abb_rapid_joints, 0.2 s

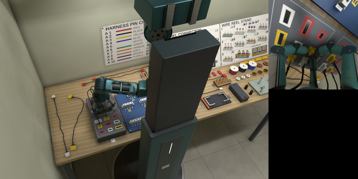R joints -67 -9 106 -29 -86 -112, 212 227 829, -15 1 -99, -99 3 15, 32, tips 0 -25 137, 21 12 136, -21 12 136. Torso joints 775. Base. Camera -611 385 1924, 61 -26 -75, -37 -93 2
MoveAbsJ [-67.2,-8.7,106.4,-29.3,-85.8,-111.9], vmax, fine, tool0;
g_MoveTo 32.5;
Set_thumb [0.0,-24.8,136.7];
Set_index [21.4,12.4,136.5];
Set_middle [-20.9,12.0,136.5];
Set_torso [775.0];
Set_base [0.0,0.0,0.0];

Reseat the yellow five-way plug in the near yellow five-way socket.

MoveAbsJ [-64.2,-7.9,108.0,-25.7,-87.6,-115.6], vmax, fine, tool0;
g_MoveTo 29.2;
Set_thumb [0.0,-23.1,136.2];
Set_index [19.9,12.1,136.1];
Set_middle [-20.4,12.0,136.5];
